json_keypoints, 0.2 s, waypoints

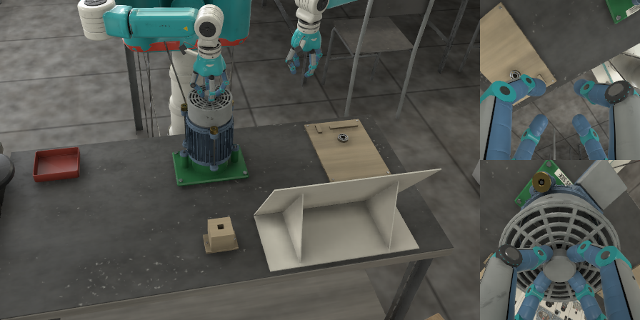R 462 18 280, 0 0 -100, 0 100 0, 25, tips 0 -19 123, 18 0 122, 0 20 123, -21 0 123. L 410 297 302, 0 0 -100, 24 -97 0, 42, tips 0 27 123, 28 0 123, 0 -28 123, -28 0 123. Base. Camera 1606 -150 1118, -71 16 -69, 19 98 4
{"right": {"points": [461.9, 18.4, 400.3, 461.6, -4.2, 280.3, 461.6, 41.1, 280.3], "thumb": [0.0, -18.9, 122.5], "index": [18.4, 0.0, 122.2], "middle": [0.0, 19.9, 122.6], "ring": [-20.7, 0.0, 122.8]}, "left": {"points": [410.3, 296.7, 422.4, 417.8, 266.7, 302.4, 403.1, 326.5, 302.4], "thumb": [0.0, 27.4, 123.4], "index": [27.6, 0.0, 122.7], "middle": [0.0, -27.6, 122.7], "ring": [-27.6, 0.0, 122.7]}, "base": [0.0, 0.0, 0.000]}

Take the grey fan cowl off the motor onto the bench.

{"right": {"points": [461.7, 18.4, 440.3, 461.6, 3.1, 320.3, 461.6, 33.7, 320.3], "thumb": [0.0, -6.0, 116.5], "index": [1.5, 0.0, 114.2], "middle": [-1.0, 1.0, 113.6], "ring": [-1.8, 0.0, 112.8]}, "left": {"points": [410.1, 296.9, 422.0, 417.7, 266.8, 302.0, 402.9, 326.9, 301.9], "thumb": [0.0, 27.5, 123.4], "index": [28.1, 0.0, 123.7], "middle": [0.0, -28.1, 123.7], "ring": [-28.0, 0.0, 123.7]}}
